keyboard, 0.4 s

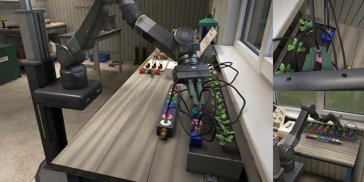R 187 275 557, 12 71 -70, -99 0 -16, 11. Base. Camera 1278, 0 39 92, 100 1 0

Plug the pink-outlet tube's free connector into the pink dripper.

> f18 x11
